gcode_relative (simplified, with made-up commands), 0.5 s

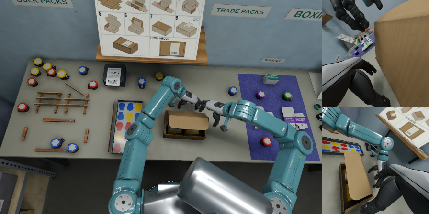R 465 -100 204, -13 3 -99, 81 58 -9, 80, tips 15 0 125, 21 94 125, 4 95 125. L 573 -34 65, -8 -1 -100, -1 100 -1, 79, tips 15 0 124, 21 -93 125, 4 -94 125. Base. Camera 120 161 1095, 40 -4 -92, 1 -100 5

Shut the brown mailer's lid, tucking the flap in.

T1 G91 G1 X0.6 Y37.1 Z-4.4 A-5.9 B8.0 C-11.6 S79.7
